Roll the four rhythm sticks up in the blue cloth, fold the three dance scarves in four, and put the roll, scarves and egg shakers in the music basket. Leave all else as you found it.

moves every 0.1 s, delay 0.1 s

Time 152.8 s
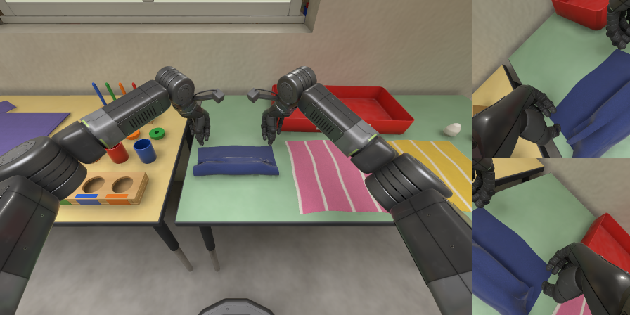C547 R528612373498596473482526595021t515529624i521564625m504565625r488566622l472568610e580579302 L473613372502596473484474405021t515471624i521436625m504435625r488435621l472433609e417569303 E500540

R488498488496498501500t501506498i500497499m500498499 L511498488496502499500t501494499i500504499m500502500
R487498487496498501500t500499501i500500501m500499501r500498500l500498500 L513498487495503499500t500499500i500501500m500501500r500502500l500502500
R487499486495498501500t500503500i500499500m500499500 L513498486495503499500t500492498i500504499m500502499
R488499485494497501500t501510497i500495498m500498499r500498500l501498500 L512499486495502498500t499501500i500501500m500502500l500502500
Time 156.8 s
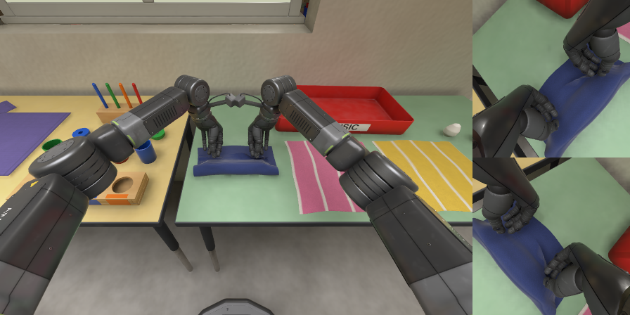C547 R517620363499585448473550582004t515537624i521557625m504556625r488557622l472559609e569580305 L484620363502585447474450418003t515462624i521444625m504444625r488443621l472441609e429572306 E500540

hold
hold
R500501501 L500501501
R500502503 L500502503
R500503504500499499500 L500502504
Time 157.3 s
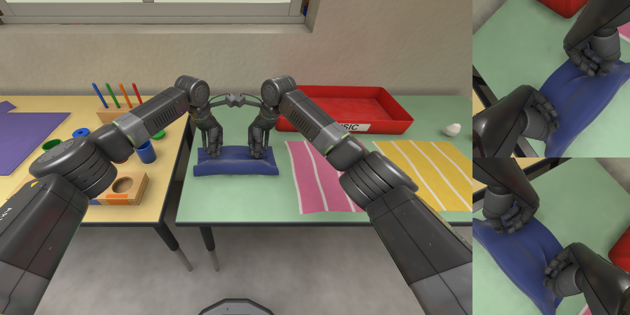C547 R517620364499585448473550582004t515537624i521557625m504556625r488557622l472559609e568580305 L483620364502585447474450418003t515462624i521444625m504444625r488443621l472441609e430572306 E500540

R500503505 L500503505501501501500
R500503506 L500503506
R500503507 L500504507
R500504507 L501504507
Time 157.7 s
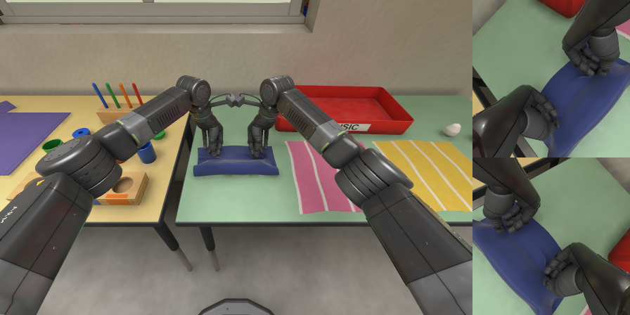C547 R517621366500585448472550582004t515537624i521557625m504556625r488557622l472559609e565578306 L483621366501585448474450418003t515462624i521444625m504444625r488443621l472441609e433571307 E500540

R500504507 L501504507501500499500
R501504507501500500500 L500503507
R500503507502500501500 L500503506502500500500
R500503507502500501500 L500503506502500500500
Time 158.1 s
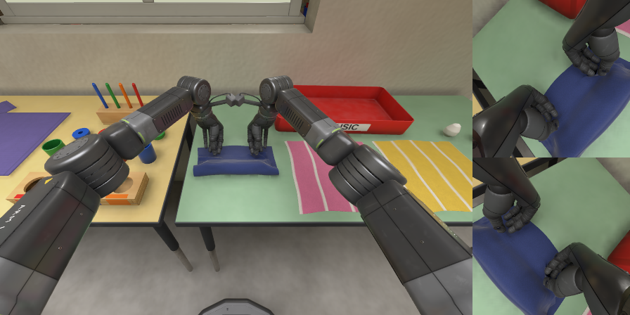C547 R517623370500586448472550582004t515537624i521557625m504556625r488557622l472559609e562577307 L484623369502586448473451417003t515462624i521444625m504444625r488443621l472441609e436571307 E500540

R500503507502500501500 L500503507502500500500
R500502507502500500500 L500503508502500499500
R500502506502500500500 L500502507502500499500
R500501506503500501500 L500501506503500499500
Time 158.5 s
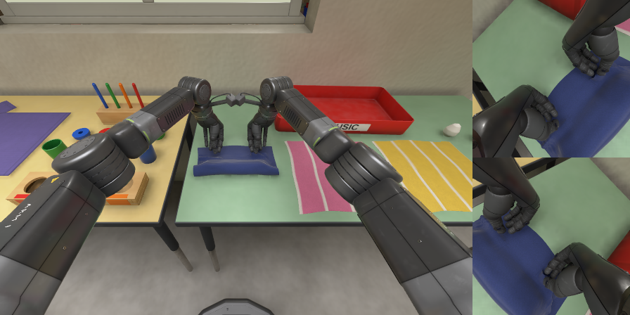C547 R517624373499587450472548583004t515537624i521557625m504556625r488557622l472559609e560576307 L484624372502587450473453416003t515462624i521444625m504444625r488443621l472441609e438571307 E500540

R500501506 L499500506
R501501505502500501500 L500500505502500500500
R500500503502500500500 L500500503
R500500501
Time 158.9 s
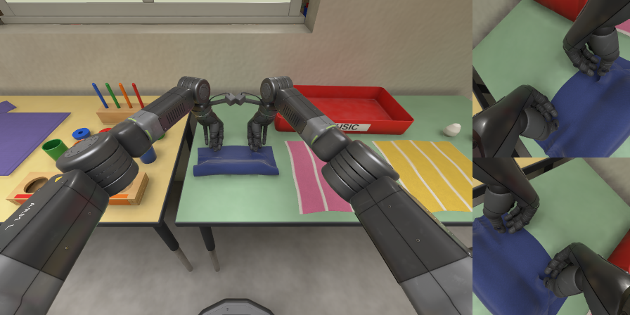C547 R517624375498588452471545584004t515537624i521557625m504556625r488557622l472559609e558575307 L483624375503588453473455415003t515462624i521444625m504444625r488443621l472441609e440570308 E500540

L500500500501500500500
hold
hold
hold
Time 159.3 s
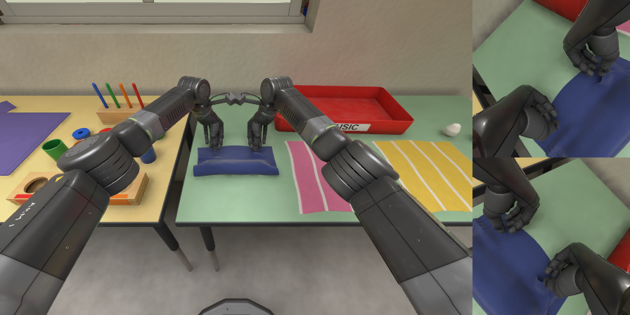C547 R517624376498588453471544585004t515537624i521557625m504556625r488557622l472559609e558575307 L483624376503589454473456414003t515462624i521444625m504444625r488443621l472441609e440570308 E500540

R501497499502501501500t500498500i500502500m500502500r500502500l500502500 L499498499502499499500t500503500i500498500m500498500r500498500l500498500
R501494499503502501500t500497500m500503500l500503500 L498495498503498499500t500504500i500496500m500496500r500497500l500497500
R502492499505502500500t500495500i500505500m500505500r500505500l500505500 L495492498505498500500t500506500i500495500m500495500r500495500l500495500
R501491498506502500500t500497500i500502500m500502500r500502500l500502500 L494490498505498500500t500503500m500497500r500497500l500497500
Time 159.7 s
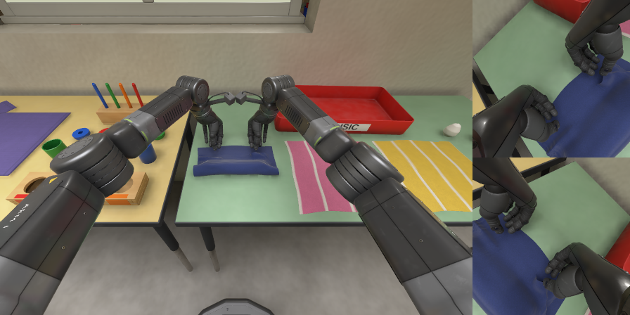C547 R517622376497590457473541587009t515535624i521559625m504559625r488560622l472562609e562576307 L483623376504590457474460412010t515466624i521441625m504440625r488440621l472438609e435571307 E500540

R502490498507503500500t500493500i500507500m500507500r500507500l500506500e520504498 L492489498506497500500t500506500i500494500m500494500r500495500l500494500
R501489497507503501500t500498500i500502500m500502500r500502500l500502500 L492488497507497499500t500503500i500497500m500497500r500497500l500497500
R501488496508503501500t500493500i500507500m500507500r500507500l500507500 L490488496507497500500t500506500i500495500m500495500r500495500l500495500e474497495
R500488495509503500500t500498500i500502500m500502500r500502500l500502500 L488488495507498500500t500503500e475495494
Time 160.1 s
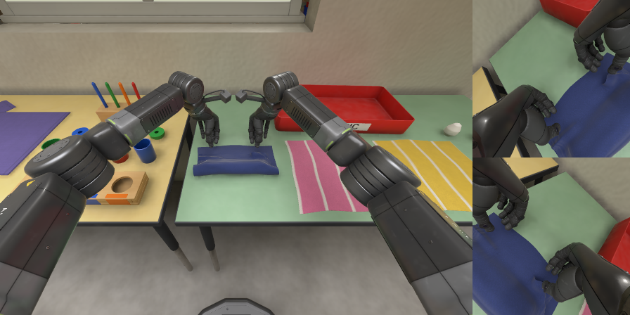C547 R518618376495594465475533591018t515530624i521563625m504564625r488564622l472566609e568577306 L480618375506594465477467408019t515470624i521436625m504436625r488435621l472433609e428571306 E500540

R500489494509504499500t500493500i500507500m500507500r500507500l500507500 L486487494507498500500t500505500i500495500m500495500r500496500l501495500
R500490493509504499500t500498500i500502500m500502500r500501500l500502500 L485487493507497500500i500497500m500497500l501497500
R500490492509504500500t500493500i500507500m500507500r500506500l500507500 L483488492506497500500t500504500i500496500m500496500r500496500l500496500
R500490491509503500500t500498500i500502500m500502500r500501500l500502500 L481488491506497500500m500497500
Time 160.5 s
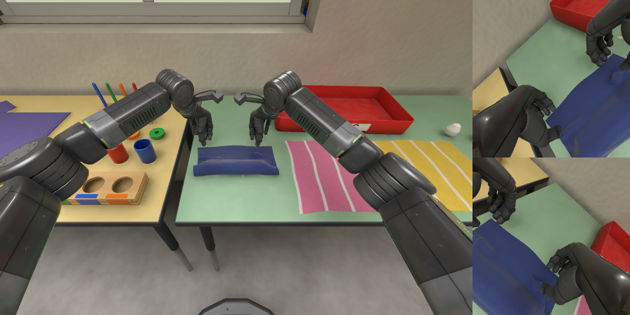C547 R518614374494597478481520596029t515525624i521569625m504569625r488569622l472571610e575580304 L474613374506597475481476405028t515475624i521432625m504431625r488431621l473429609e417570303 E500540

R499490489509503500500t500493500i500507500m500507500r500507500l500507500 L479488490507497501500t500504500i500496500m500496500r500496500l500496500
R498491488509503499500t500498500i500501500m500501500r500502500l500501500 L479488488507497501500
R498491489508504499500t500493500i500506500m500506500r500507500l500506500 L479489488506498501500t500504500i500497500m500497500r500497500l500497500
R498493489507503500500t501498500i500501500m500501500r500502500l501501500 L479490489505498500500t500503501i500497500m500497500r500497500l500497500
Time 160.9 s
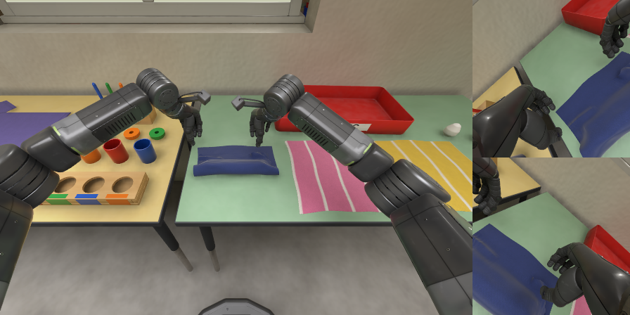C547 R517609370494600493486506599040t514520624i521574626m504574625r488575622l472577610e582582301 L465608370506599486485487402037t515479624i521427625m504427625r488427621l473425609e404569296 E500540

R499494491506502500500t501493500i500507500m500507500r500507500l501507500 L482492491504498500500
R499496492505502500500t500491500i500509500m500509500r500509500l500509500 L487494493503499500500
R499497495t500491500m500509500 L493497496502500500500
Rl500504499 L498499498
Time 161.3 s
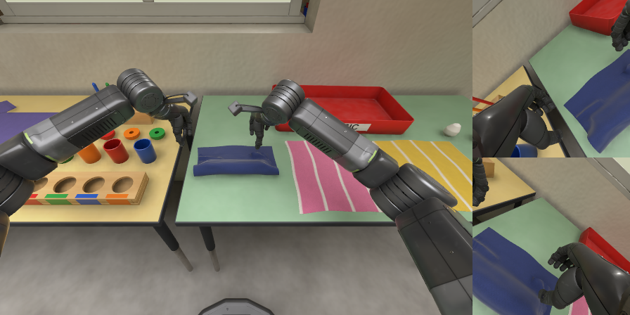C547 R516607368494600500489500599058t515510624i521584626m504584625r487584622l472587610e584583300 L459605367506599491487491401041t515481625i521425625m504425625r488424621l472422609e398569292 E500540

L500500499
hold
Rl500501500
R500500499499499500500t500504500i500499500m500499500r500498500l500499500 L503500499499500500500t500499500i500501500m500501500r500501500l500501500
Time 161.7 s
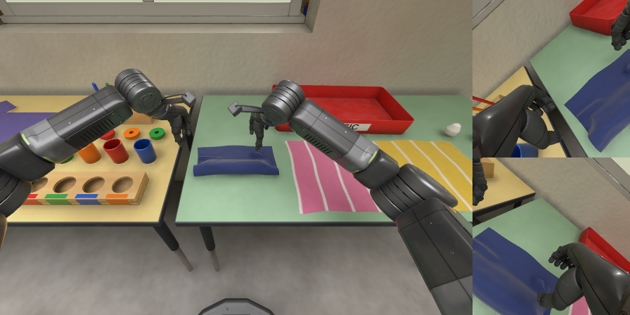C547 R517607368494600499489500599062t515508624i521585626m504586625r487586622l472588609e584583300 L459605367506599491487492401041t515481625i521425625m504425625r488424621l472422609e397569292 E500540

R500500499498499500500t500509500i500497500m500498500l500498500 L510500499498501500500
R501501498496498500500t500505500i500496500m500495500r500495500l500495500 L516501498497501500500t500497500i500500501m501500500r500503500l500503500
R501501497495497500500t500506500m500498500 L521502497496502500500t501492499i500503500m500501500
R501502497494497501500t501514498i500492499m500495499r500494500l500494500 L523503497495502500500t500497500i500502500m500502500l500501500e516497511
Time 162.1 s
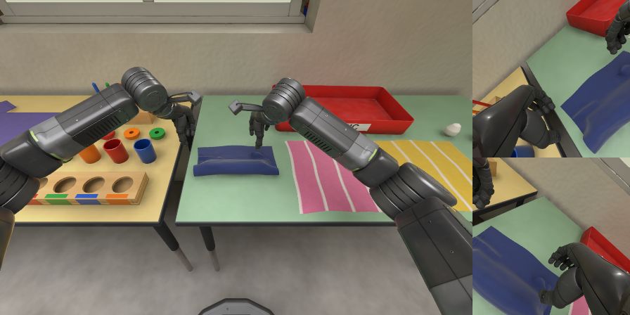C547 R517608367494600495487504599053t515514624i521582626m504582625r488582622l472584609e584583300 L464605367506599487486488402039t515479625i521425626m504425625r488426621l472424609e400569294 E500540

R501503497493497501500t500502500i500496500m500496500r500497500l500496500 L524504496494503500500t500498500i500505500m500505500r500503500l500503500e517497511
R501504496492497501500t500503500i500495500m500495500r500495500l500495500 L523505496494503499500t500498500i500505500m500505500r500504500l500504500e517499510
R500504496492496501500i500496501m500496501r500495500l500495500 L522506496494503499500i500505500m500505500r500504500
R500505495492496500500t500502500i500495500m500495500r500494500l500495500 L519507496495503499500t500495500i500505500m500505500r500504500l500505500
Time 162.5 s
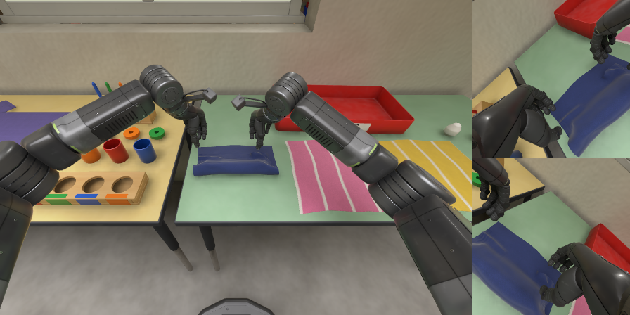C547 R517609365493598484482515597041t515520624i521575626m504577625r488576622l472578609e582582301 L474607365507597478481480404028t515475624i521432626m504431625r488431621l472428609e408568299 E500540

R501506496493496500500t500503500i500495500m500495500r500494500l500495500 L518508495495503500500t500499500i500502500m500501500r500504500l500504500
R501507496493497501500t500503500i500493500m500491500r500494500l500495500 L515509495494503500500t500492498i500505499m500502499r500505500l500506500
R501508495493497501500t500503500m500495500r500494500l500495500 L514510495494503500500t500499500i500503500m500502500r500501500l500502500
R500509495492496501500t500508500i500494500m500492500r500494500l500495500 L512511495494503499500t500496500i500505500m500504500r500504500l500505500
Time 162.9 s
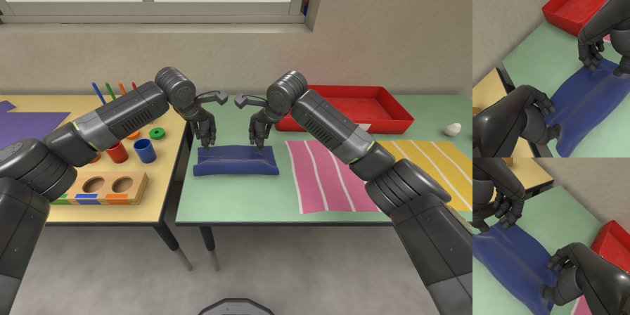C547 R517611364494596474477523595032t515523624i521569626m504570625r488570622l472572609e581582301 L480610363506595471478473406020t515470624i521436625m504433625r488435621l472433610e413569301 E500540

R500509495492496500500t500509500i500493500r500494500l500495500 L509511495494502499500m500504501r500504500
R500509495492496500500t500510500i500494500m500490500r500494500l500495500 L507511495494503499500t500497500i500505500m500504500l500506500
R500510495493497500500t500503500i500494500m500495500r500494499l500495500 L505511495494503500500t500496500i500504500m500505500r500504500
R500511495493497500500t500503500i500494500m500495500r500494499l500495500 L503512495495502500500i500504500m500505500r500504500
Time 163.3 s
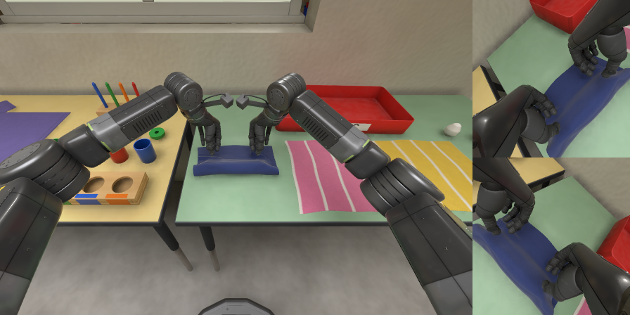C547 R517615362495593463472535589012t515533624i521561626m504560625r488561622l472565609e579582302 L483615361505592461473464411012t515467624i521441626m504439625r488440621l472439610e418571303 E500540

R500513495494498500500t500503500m500497500l500495500 L501514495495501501500t500496500i500502500m500504500
R500513495495500499500m500497500r500497500l500495500 L500514495496500501500t500498499i500503499m500501499l500501500
R500513496497500499500t500503499i500497498 L501512496497500501500t501490497i500507498m500503499
R500509497498500499500t500508498i500495498m500497499 L500508497498500500500t499500500i500501500m500501500
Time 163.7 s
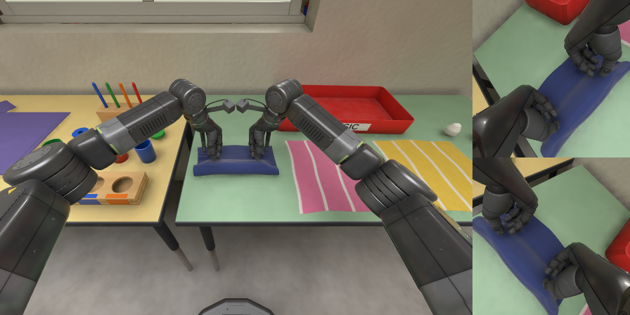C547 R517619360496590456471541586006t516535624i521556626m504557625r488557621l472560609e577583302 L484619360504590456473459413005t516464624i521444625m504442625r488443621l472441610e420573303 E500540

Rt499501500i500501500m500499500 L500504498t500494498i500503499m500502500
Rt500501500i500500501r500496500l501496500 Lt501488496i499506498m500503499r500506500l500504500
Rt501505498i500497499m500498499r500494500l500494500 Lt500502501i500499500m500499500r500502500l500502500
Rt501510497i499493498m500496499r500494500l500494500 Lt500500501i500501500m500501500r500505500l501506500
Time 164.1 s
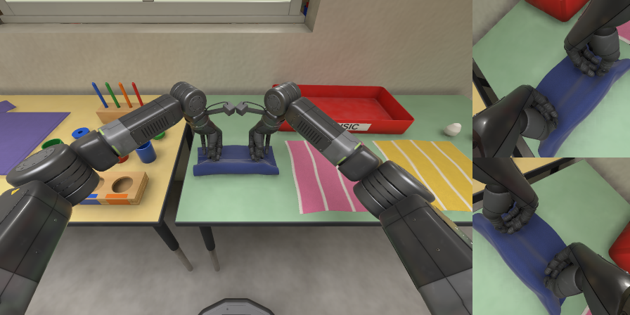C547 R517621359497589455471543586002t515539624i521555625m504556625r487555622l472557609e576584302 L484621359504589455473458414000t515457622i521447624m504445624r488445622l472443610e420574303 E500540

Rt501507498i500495498m500497499 Lt500506502i501497501m500498501r500497500l501498500
Rt500502500i500498500m500499500
R500499497t500494502i500503501m500504501r500506500l501506500 L500499496
R500498494l501506500 L500498494i500499500
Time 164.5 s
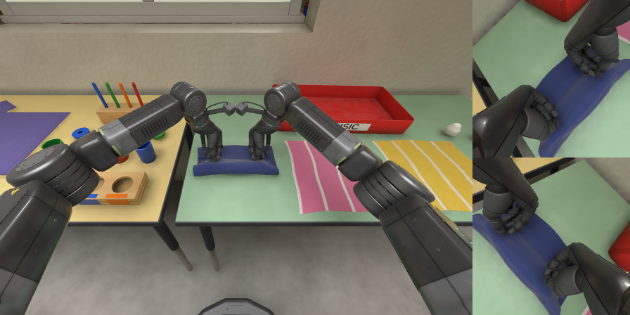C547 R517621359497589455471542586000t515542623i521553625m504553624r488550621l472552609e576584302 L484621359504589455473458414003t515462624i521444625m504444625r488444621l473442610e420574303 E500540

Ri500503500m500503501l500506500e505498499
hold
Rr500501500
hold
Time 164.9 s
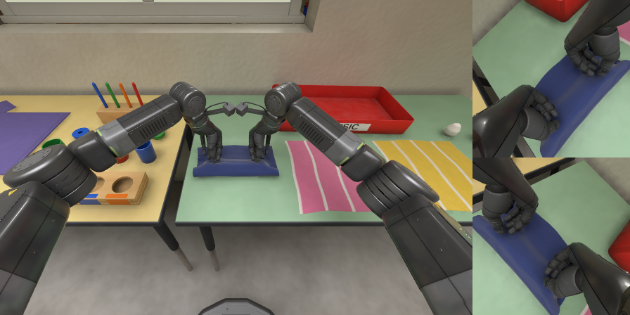C547 R517620358497589455471542586004t515537624i521556625m504557625r487557622l472559609e578583302 L484620358504589455473458413004t515463624i521444625m504443625r488443621l473441610e419574303 E500540

R500500499
hold
Rt500498500i500502500m500502500r500502500l500502500 L500500499t500502500i500498500m500498500r500498500l500498500
R500500497 L500499497
R500499495t500497500i500503500m500503500r500503500l500503500 L500499495t500503500i500497500m500497500r500497500l500497500
R500498494t500497500i500503500 L500498494t500503500i500497500r500497500l500497500
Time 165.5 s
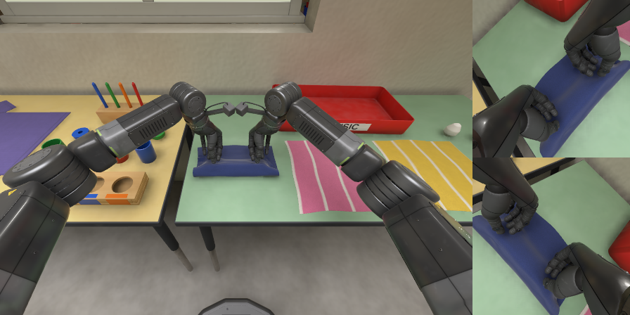C547 R517620358497589455471542586007t515536624i521558625m504558625r487559621l472561609e578583302 L484620357504589455473458414007t515464624i521442625m504442625r488442621l473440610e419574303 E500540

R500498494r500502500 L500498494m500498500
R500498494m500501500 L500498494
R500498494 L500498494
R500498494 L500498495
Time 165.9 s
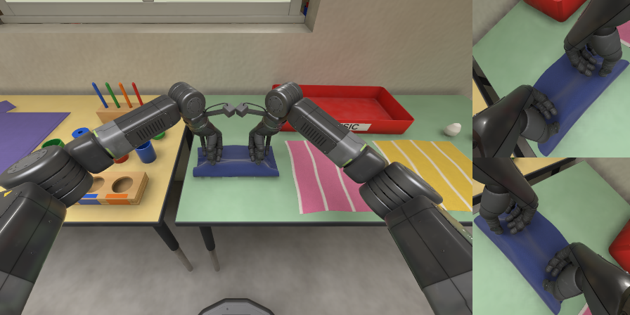C547 R517619355497589455471542586012t515533624i521560625m504560625r487561621l472562609e580584301 L484619355504589455473458413012t515467624i521440625m504440625r488439621l473437610e417574302 E500540

R500498495 L500497495
R500497495 L500497495
R500497494 L500497494
R500498494 L500498494
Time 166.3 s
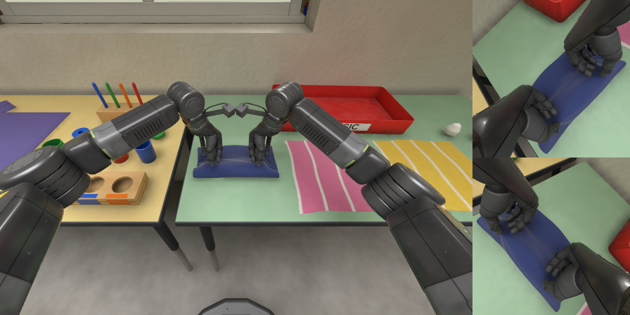C547 R517618354497589455471542586012t515533624i521561625m504560625r487561621l472562609e580584301 L484618354504589455473458413012t515467624i521440625m504439625r488439621l473437610e416574302 E500540

R500499494 L500499494
R500500494 L500500494
R500500494 L500500494
R500500494 L500500494
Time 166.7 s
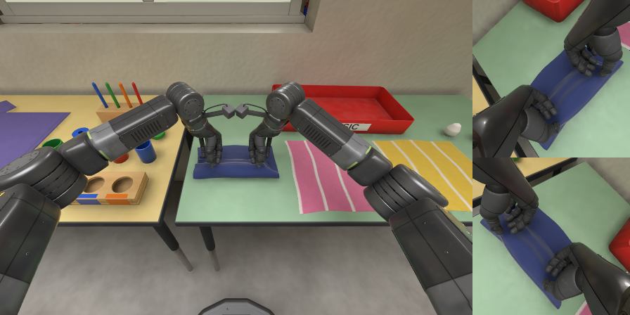C547 R517618352497589455471542586012t515533624i521561625m504560625r487561621l472562609e581584300 L484618351504589455473458413012t515467624i521440625m504439625r488439621l473437610e415574301 E500540

R500500494 L500500494
R500500496 L500500495
hold
hold
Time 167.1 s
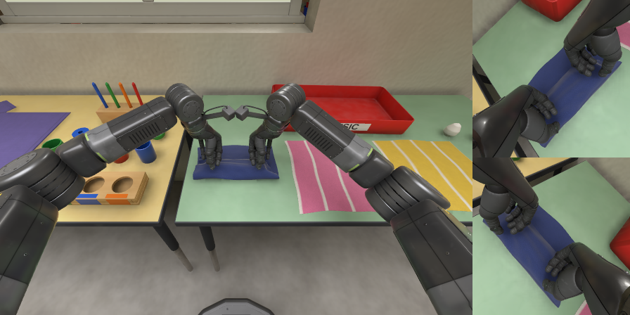C547 R517618350497589455471542586012t515533624i521561625m504560625r487561621l472562609e582585300 L484617350504589455473458413012t515467624i521440625m504439625r488439621l473437610e414574301 E500540

R500500499
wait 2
R500501497 L500501498
R500501495500501500500 L500501495
R500501493 L500501494500501500500
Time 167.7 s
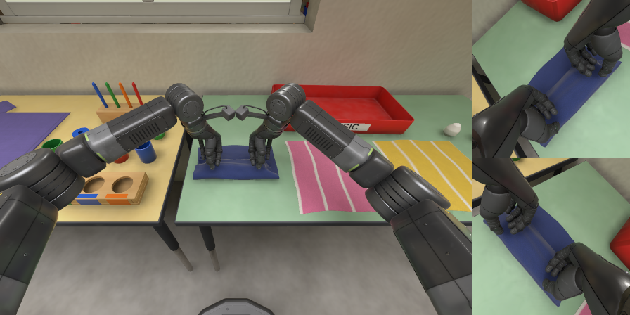C547 R517618349497589455471542586012t515533624i521561625m504560625r487561621l472562609e583585299 L484618349504589455473458414012t515467624i521440625m504439625r488439621l473437610e414574300 E500540

R500501493 L500501493
R500502493 L500502493
R500503494 L500503493
hold
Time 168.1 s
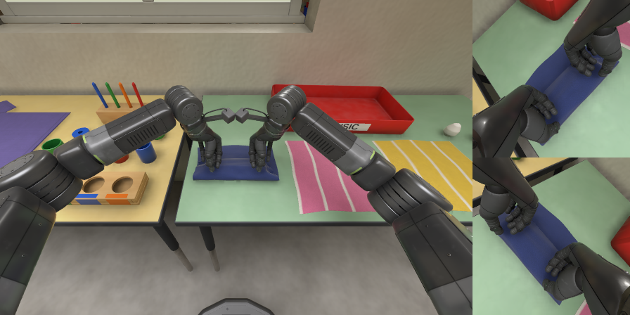C547 R517618347496589455472542586012t515533624i521561625m504560625r487561621l472562609e584586299 L484618347504589455472458414012t515467624i521440625m504440625r488439621l473437610e413575300 E500540

R500501497
L500501499
R501501499
hold
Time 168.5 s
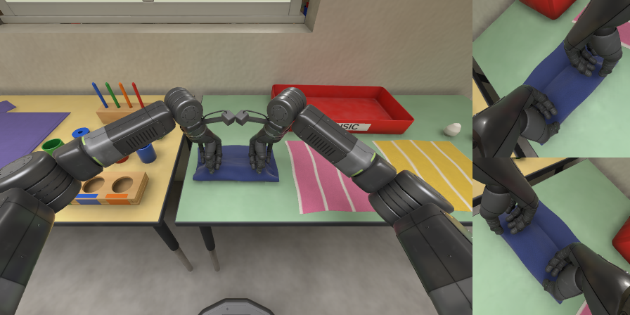C547 R517618346497589455472542586012t515533624i521561625m504560625r487561621l472562609e584587298 L484618346504589455472458414012t515467624i521440625m504440625r488439621l473437610e412575300 E500540

Rt500499500i500501500m500502500r500501500l500502500 Lt500501500i500499500m500499500r500499500l500499500
R500498499501500500500 L500498499501499500500
R500494499503501500500 L500495499503499500500m500498500r500498500
R501490499505501500500t500498500i500502500m500503500r500502500l501502500 L499490499505498499500t500502500i500498500m500497500r500497500l500498500
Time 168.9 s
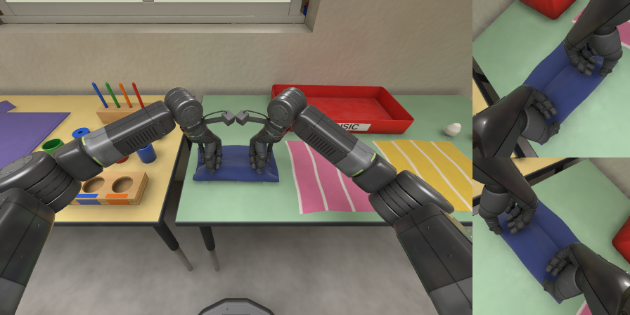C547 R517618346497589455472542586013t515533624i521561625m504561625r487561621l472564609e584587298 L484618346504589455472458414013t515467624i521439625m504439625r488439621l473437610e412575299 E500540

R502488500506501501500i500501500m500501500r500501500l501501500 L498488499506498499500m500499500r500499500
R503491502507502501500t500496500i500504500m500504500r500504500l500504500 L497490500507497500500t500504500i500496500m500496500r500496500l500496500
R504495503508503500500t500499500i500501500m500501500r500501500l500501500 L497495502508497500500t500502500i500499500m500499500r500499500l500499500
R505499506509503500500t500495500i500505500m500505500r500506500l500505500 L495498506509497500500t500505500i500495500m500495500r500495500l500495500
